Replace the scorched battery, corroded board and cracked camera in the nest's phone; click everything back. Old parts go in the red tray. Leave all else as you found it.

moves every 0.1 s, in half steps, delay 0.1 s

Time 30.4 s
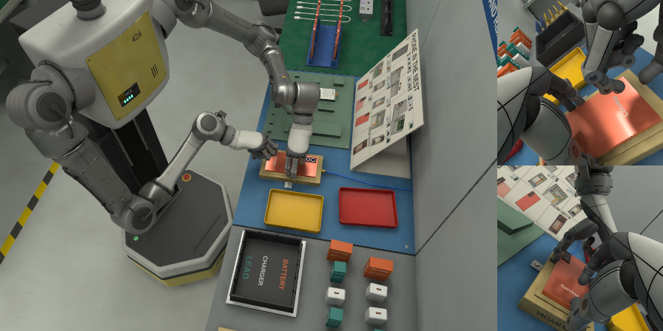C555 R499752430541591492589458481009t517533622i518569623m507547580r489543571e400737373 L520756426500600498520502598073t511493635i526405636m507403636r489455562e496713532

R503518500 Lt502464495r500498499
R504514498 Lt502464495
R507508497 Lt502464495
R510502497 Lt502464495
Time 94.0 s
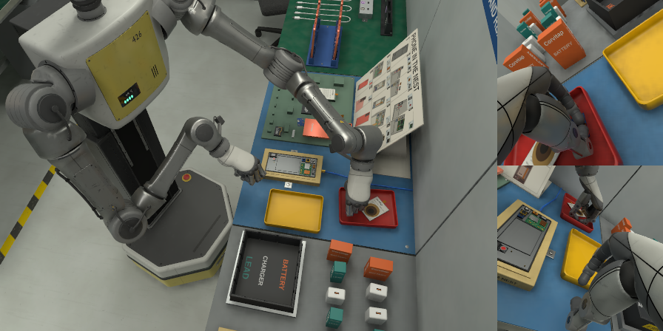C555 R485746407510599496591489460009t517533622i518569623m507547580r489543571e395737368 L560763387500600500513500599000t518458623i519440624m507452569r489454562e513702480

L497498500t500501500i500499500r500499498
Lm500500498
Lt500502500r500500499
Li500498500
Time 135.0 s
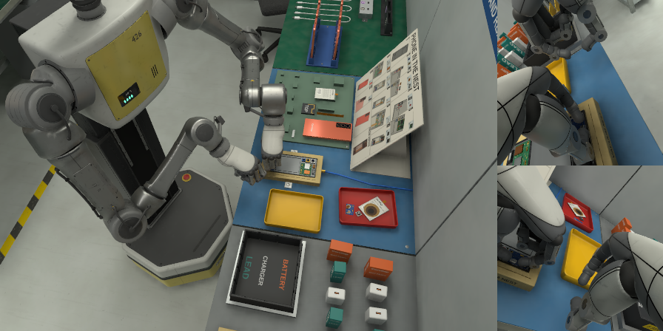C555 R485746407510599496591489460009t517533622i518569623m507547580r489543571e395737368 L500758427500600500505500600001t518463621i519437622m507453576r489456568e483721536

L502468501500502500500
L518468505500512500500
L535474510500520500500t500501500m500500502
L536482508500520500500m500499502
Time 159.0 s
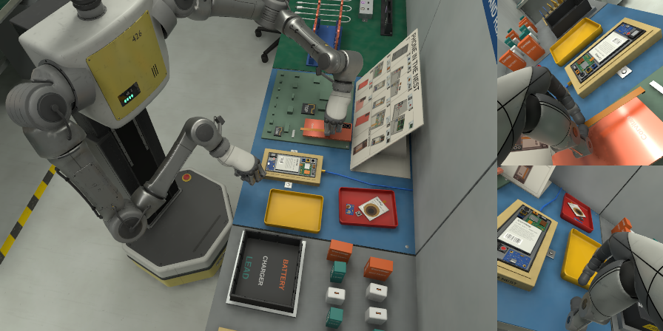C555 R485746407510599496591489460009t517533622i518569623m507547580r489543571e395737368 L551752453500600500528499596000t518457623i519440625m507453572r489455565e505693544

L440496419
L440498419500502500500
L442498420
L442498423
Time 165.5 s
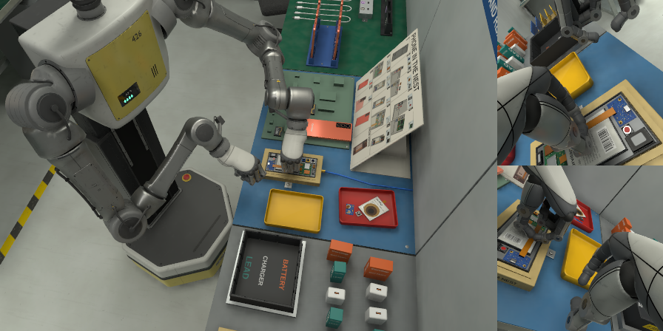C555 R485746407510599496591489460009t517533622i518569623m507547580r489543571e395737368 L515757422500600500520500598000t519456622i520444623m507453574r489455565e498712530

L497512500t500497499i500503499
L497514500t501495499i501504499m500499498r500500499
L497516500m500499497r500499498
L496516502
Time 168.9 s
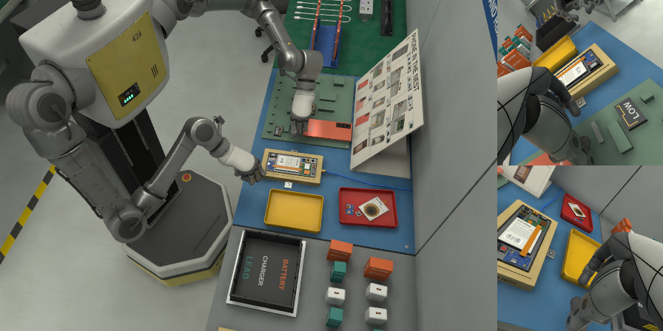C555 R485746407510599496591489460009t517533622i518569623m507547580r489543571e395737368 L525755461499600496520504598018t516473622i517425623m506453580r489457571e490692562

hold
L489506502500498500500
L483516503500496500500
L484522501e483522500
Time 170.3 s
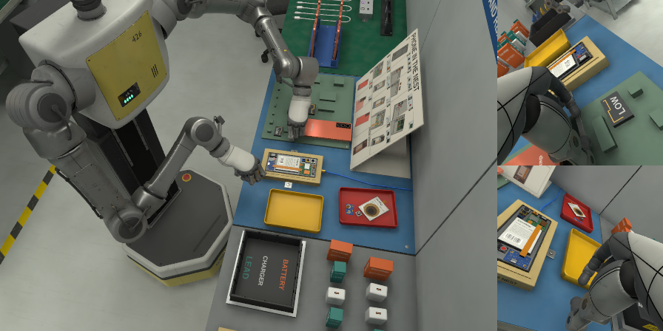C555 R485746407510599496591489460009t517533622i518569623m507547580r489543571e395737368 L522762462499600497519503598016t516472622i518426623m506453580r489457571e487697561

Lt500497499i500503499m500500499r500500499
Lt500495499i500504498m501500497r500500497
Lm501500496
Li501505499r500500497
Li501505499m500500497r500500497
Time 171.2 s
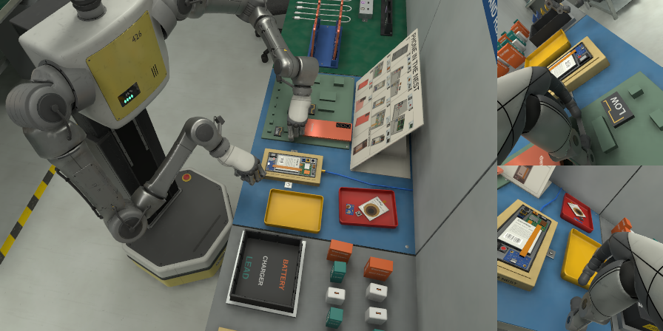C555 R485746407510599496591489460009t517533622i518569623m507547580r489543571e395737368 L522762462499600497519503598014t516471622i518427624m507453574r489456566e487697562

L498490499t501494498i501506498m500499499r500499498
L498486499t501493498i501507498m500499498
L497484500
L497482500t501492498m500500497r500499497
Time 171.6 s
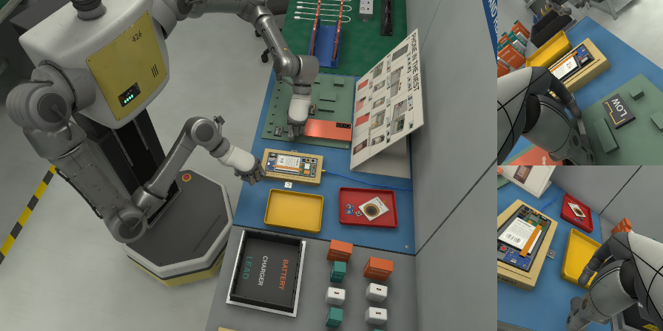C555 R485746407510599496591489460009t517533622i518569623m507547580r489543571e395737368 L522760462499600497519503598014t516471622i518427624m507452572r489455564e487696562

hold
hold
Lt501493498i501508497m500499498r500499499
hold
L497494498
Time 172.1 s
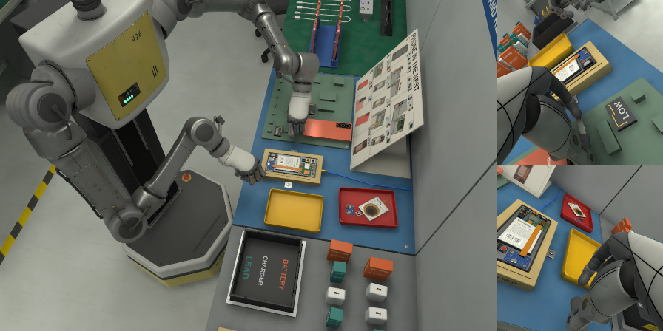C555 R485746407510599496591489460009t517533622i518569623m507547580r489543571e395737368 L522758462499600497519503598014t516470622i518427624m507452569r489454561e487695562

L497482498
L499470494
L502468470
L504472442
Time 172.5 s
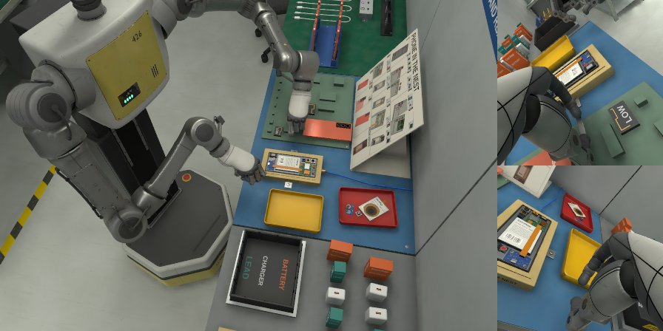C555 R485746407510599496591489460009t517533622i518569623m507547580r489543571e395737368 L522755461499600497519504598015t516470622i518427624m507451568r489453560e488693563

L506482419
L508492405
L507498403498498499500
L506498404
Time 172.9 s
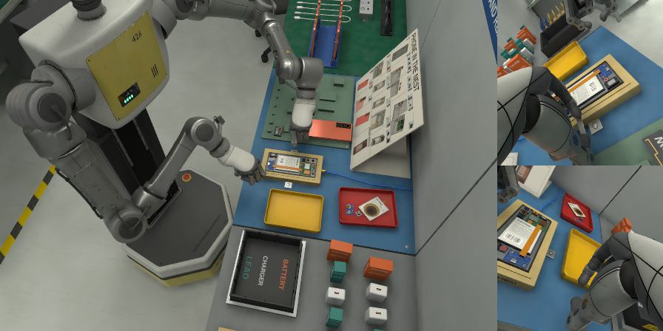C555 R485746407510599496591489460009t517533622i518569623m507547580r489543571e395737368 L524752445499600497519503598015t516470622i518427624m507451568r489453560e496700550

L504498410
L505500420
L502512448
L500520476
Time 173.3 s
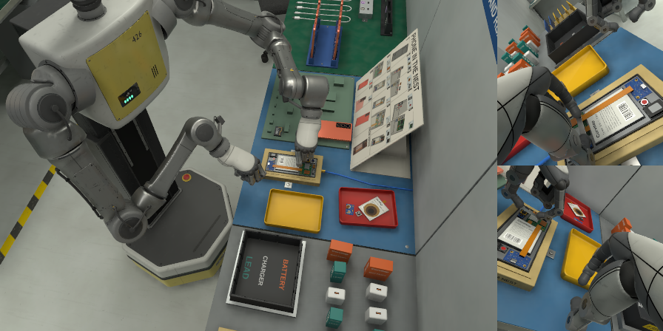C555 R485746407510599496591489460009t517533622i518569623m507547580r489543571e396737368 L526752426499600497518503598015t516470622i518427624m507451568r489453560e502706533

L497514493
hold
hold
L498498499
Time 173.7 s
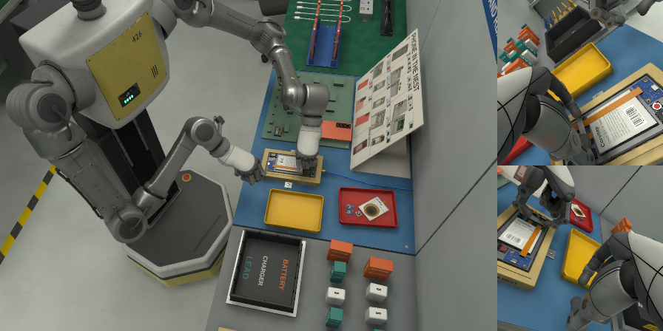C555 R485746407510599496591489460009t517533622i518569623m507547580r489543571e396737368 L526755423499600496518504598015t516470622i518427624m507451568r489453560e502708530

L498500499
L498504499500502500500
L497506500
L497506500
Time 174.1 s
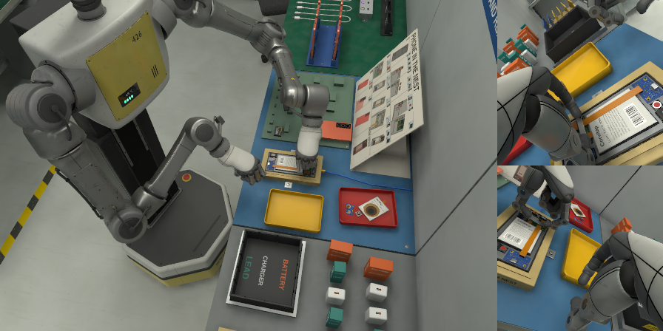C555 R485746407510599496591489460009t517533622i518569623m507547580r489543571e396737368 L527756423499600496519504598015t516470622i518427624m507451568r489453560e502709530

L497506500
hold
hold
hold
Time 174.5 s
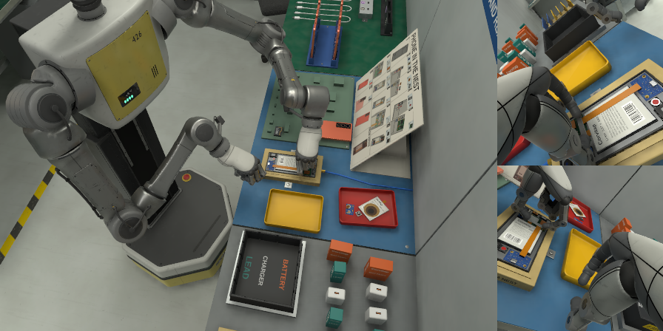C555 R485746407510599496591489460009t517533622i518569623m507547580r489543571e396737368 L527757423499600496519504598015t516471622i518427624m507451568r489453560e501709530

Lt501494499i501506498
Lt500498499i500502499
Lt500501500i500499500
hold
Lt500502500i500498500
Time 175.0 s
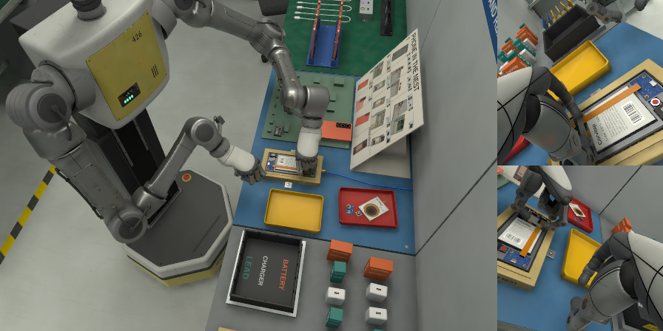C555 R485746407510599496591489460009t517533622i518569623m507547580r489543571e396737368 L527757423499600496519504598015t516471622i518427624m507451568r489453560e501709530

hold
Lt500502500i500498500
Lm500501505r500502504
Lm500501506r500501506
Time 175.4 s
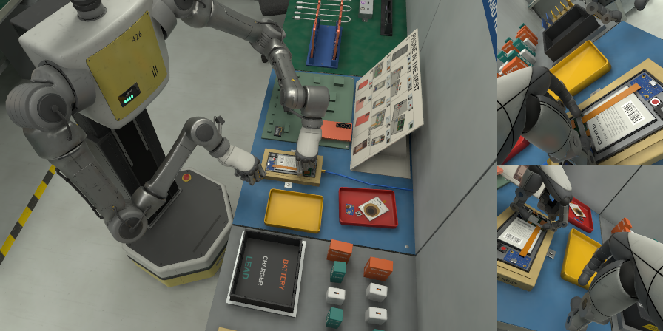C555 R485746407510599496591489460009t517533622i518569623m507547580r489543571e396737368 L527757423499600496519504598018t516473622i518425624m507451568r489453561e501709530

Lm500500506r500501506
Lm500500507r500501506
Lr500502505
Lm499501505
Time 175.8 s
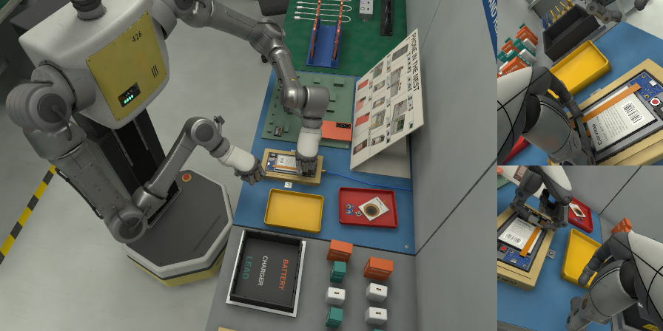C555 R485746407510599496591489460009t517533622i518569623m507547580r489543571e396737368 L527757423499600496519504598018t516473622i518425624m507452576r489455568e501709530

L498496499
L500486500501502498500r500500501
L504476501t501498500i500502500m500500501
L510474502506500499500t501495500i500505500
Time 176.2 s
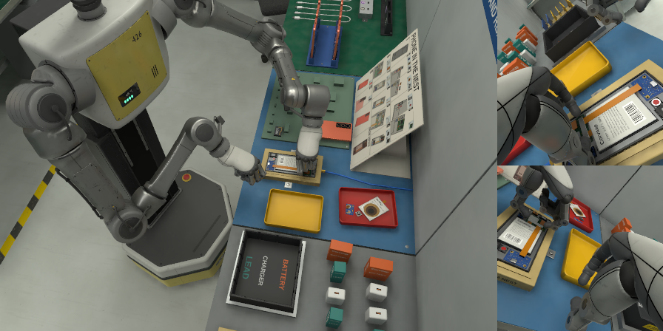C555 R485746407510599496591489460009t517533622i518569623m507547580r489543571e396737368 L527756423500600497520503598018t516473622i518425624m506453580r489457571e502708530

L515478503507500500500i500505500
L510486502t501495500i500505500
L503494500501502498500t501495500i501505500
Lt501495500i501506500
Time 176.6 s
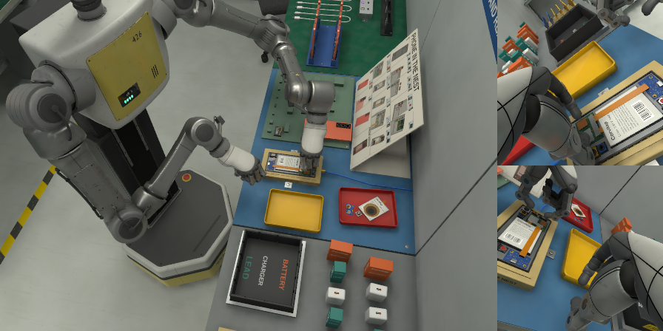C555 R485746407510599496591489460009t517533622i518569623m507547580r489543571e396737368 L530752423500600500520500598010t517468622i518430624m507453580r489456571e505705529

L497498500t501495500i501506500
Lt501495500i500506500
Lt501495500i500506500
Lt501495500i501506499
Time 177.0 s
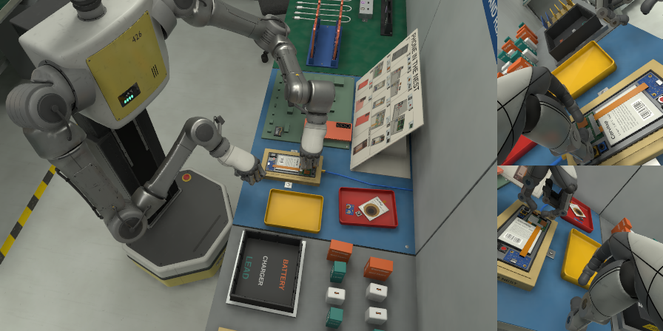C555 R485746407510599496591489460009t517533622i518569623m507547580r489543571e396737368 L530752424500600500521500598000t518462622i519437624m507453580r489456571e505705529

Lt501495500i501506499
L494502498t501495500i501506499
L489508495t500499500i500501500
L487512494t500496499i500504499m500500498r500500498
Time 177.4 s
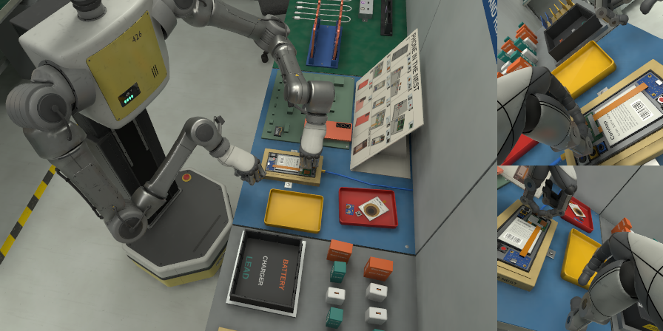C555 R485746407510599496591489460009t517533622i518569623m507547580r489543571e396737368 L529753423500600500521500598000t518456622i520443624m507453580r489456571e505705528

L486512495m500500496r500500497
L488508496t501495498i501505497r500500497
L492502497t500497499i500503499m500500497r500500497
Lm500500497r500500497
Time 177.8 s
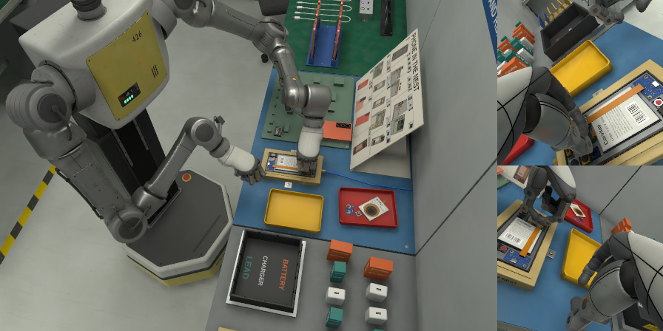C555 R485746407510599496591489460009t517533622i518569623m507547580r489543571e396737368 L527755422500600500520500598000t519456622i520444624m507453577r489456568e504707528

Li500503499r500499497
L498500499
L498506499
L498508499i501503498
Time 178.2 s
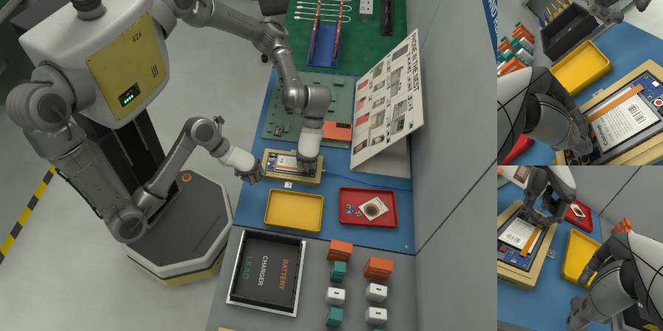C555 R485746407510599496591489460009t517533622i518569623m507547580r489543571e396737368 L527756422500600500521500598000t519456622i519443624m507453574r489456565e504707528

L497508500
L497508500i501502499
L497510500i500502499
L497512500t501495498i500504498m500499499r500500499
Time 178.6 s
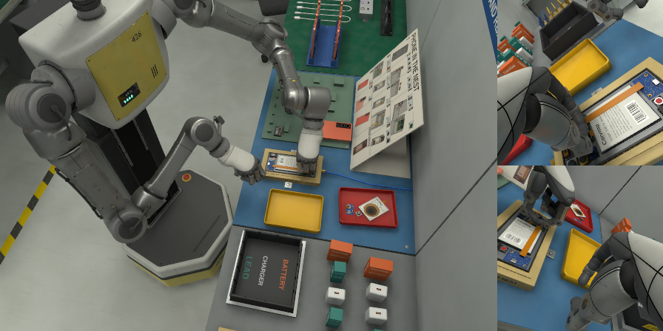C555 R485746407510599496591489460009t517533622i518569623m507547580r489543571e396737368 L527757422500600500521500598000t519456622i520444623m507453574r489455565e503708528

L497514500m500499497r500499498
L497514500
L499514502m500500497r500499498
L498514503
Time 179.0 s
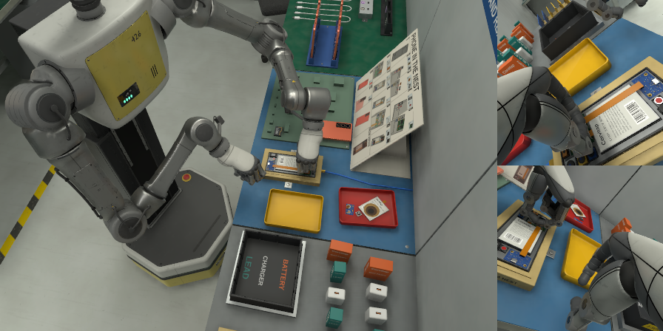C555 R485746407510599496591489460009t517533622i518569623m507547580r489543571e396737368 L527757422500600500521500598000t519456621i520444622m507452571r489455563e503708527

hold
L498508503
L498502503
L497494500
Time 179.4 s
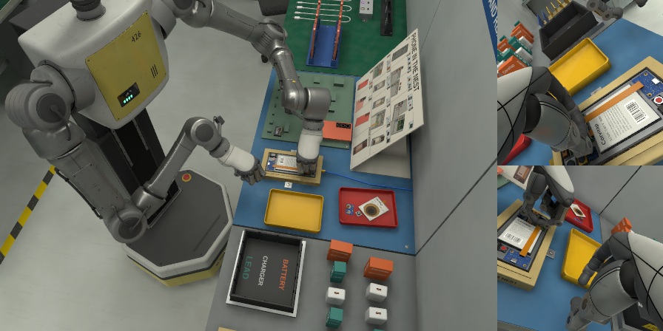C555 R485747407510599496591489460009t517533622i518569623m507547580r489543571e396737368 L527757422500600500521500598000t519456621i520444622m507452570r489454562e503708527

L497486500
L502478501t500496499i500503499m500500501e501496498
L508472503t500502500i500498500m500499503r500501504
L512476504t499507500i499493500m500501505r500503507
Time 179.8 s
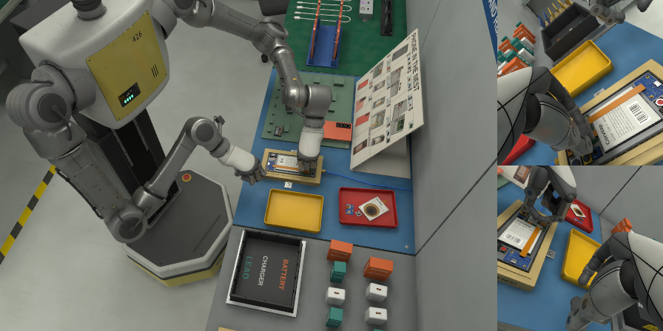C555 R485746407510599496591489460009t517533622i518569623m507547580r489543571e396737368 L528754422500600500520500598000t519456622i520443623m507452570r489454562e504707528

L518482505t499508500i499492500m500503506r500503508
L517490504m500502505r500501506
Lm500501504
Lr500499501
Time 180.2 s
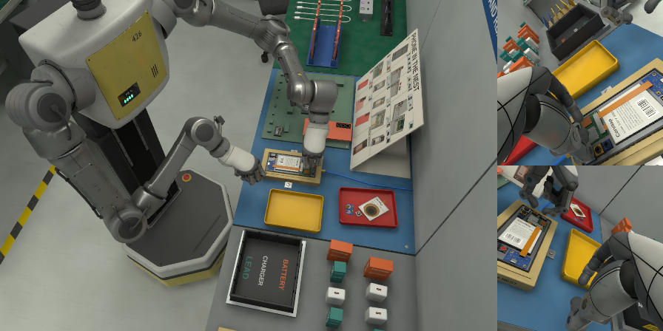C555 R485746407510599496591489460009t517533622i518569623m507547580r489543571e395737368 L532751423500600500520500598002t517463622i519435623m507454577r489457571e505705528

Lm500499502
hold
L497498500m500499501
L495498504t500503500i500497500m500499501
L490498515t499506500i499494500
L483498532t499509500i499491500
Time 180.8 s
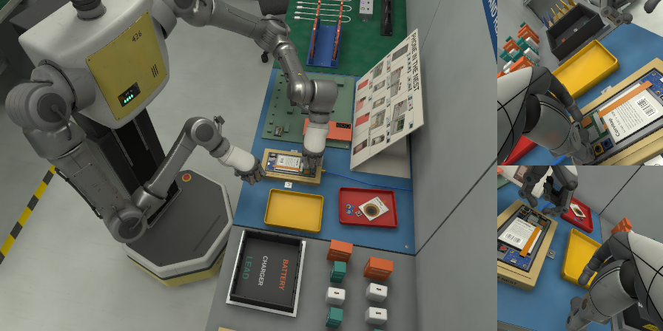C555 R485746407510599496591489460009t517533622i518569623m507547580r489543571e395737368 L531751424500600500521500598004t517464622i519434623m507453579r489456571e505705528

L472500554t498511500i498490500
L463500570t499508500i499493500
L458498581
L455498585502500501500
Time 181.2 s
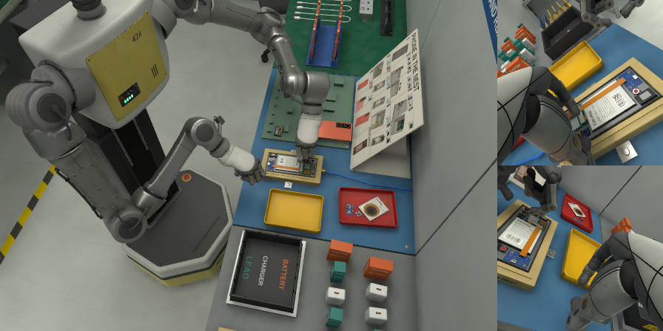C555 R485746407510599496591489460009t517533622i518569623m507547580r489543571e395737368 L526751435501600500520500598021t515475622i517423623m507453580r489456571e501703539

L453500587
L455500585
L457500582
L463504574e457466561
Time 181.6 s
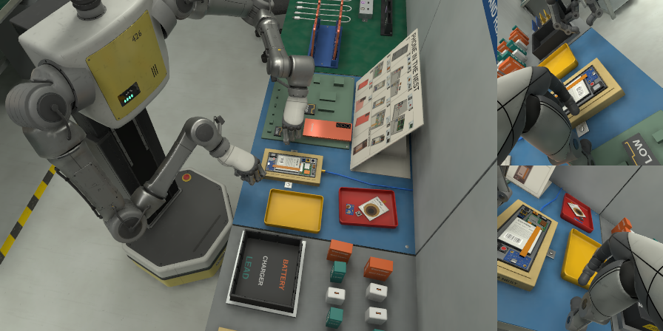C555 R485746407510599496591489460009t517533622i518569623m507547580r489543571e395737368 L517751453501600500520500598023t515477622i517422623m507453580r489456571e491696558

L474514548
L485520521
L495514507
hold
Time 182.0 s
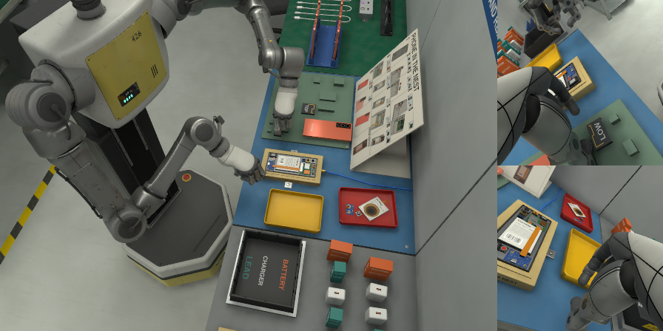C555 R485746407510599496591489460009t517533622i518569623m507547580r489543571e395737368 L511754465500600500520500598023t515477622i517422623m507453580r489456571e484691567

hold
hold
L490508500
L486518502500502500500
